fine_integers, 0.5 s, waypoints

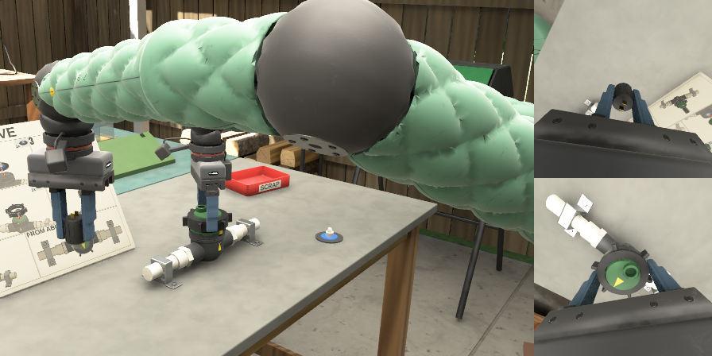R 778 299 92, 0 0 -100, 82 -58 0, 81. L 750 615 167, 0 0 -100, 85 52 0, 30. Camera 37 1082 511, 58 -76 -30, -79 -61 3
77788,29935,9160,-27869,-14417,-6,8099,74969,61493,16695,-15362,-27394,21,2989

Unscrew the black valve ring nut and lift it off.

75584,27845,14472,-27927,-14324,-5,6592,74938,61487,16795,-15367,-27399,25,1615
